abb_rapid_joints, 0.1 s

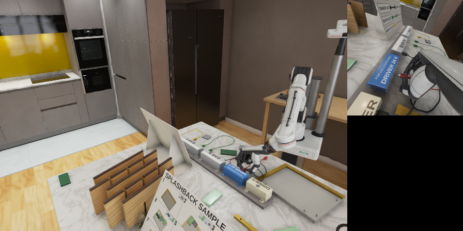R joints -4 27 104 -69 73 131, 643 -131 26, 31 -13 -94, -36 -93 1, 0, tips 24 51 154, 26 80 157, 9 64 89, -14 61 79, -31 59 72. Torso joints 491. Base. Camera 1623 164 795, -72 -57 -40, -60 80 -4
MoveAbsJ [-3.6,26.7,103.7,-69.3,72.5,130.6], vmax, fine, tool0;
g_MoveTo 0.0;
Set_thumb [23.8,51.0,154.3];
Set_index [25.7,80.3,157.2];
Set_middle [9.2,63.7,89.1];
Set_ring [-14.5,60.8,79.2];
Set_little [-31.2,59.4,71.8];
Set_torso [490.7];
Set_base [0.0,0.0,0.0];

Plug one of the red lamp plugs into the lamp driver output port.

MoveAbsJ [-3.6,26.6,103.7,-69.3,72.4,130.5], vmax, fine, tool0;
g_MoveTo 0.3;
Set_thumb [25.8,63.1,149.3];
Set_index [28.3,67.8,150.7];
Set_middle [9.2,64.6,86.6];
Set_ring [-14.5,62.3,77.7];
Set_little [-30.9,59.9,71.3];
